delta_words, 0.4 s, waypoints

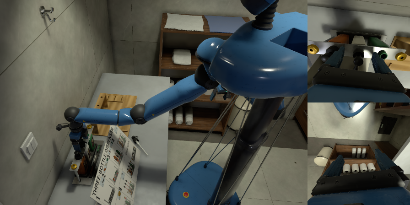R 473 1020 1179, -14 97 20, -97 -9 -22, 94. L -365 989 747, 0 100 0, 16 0 99, 83. Base. Camera 1979, 2 67 74, 100 -2 0

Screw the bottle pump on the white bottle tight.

R right 0 tipaway 0 L up 10 cw 27 B500500500
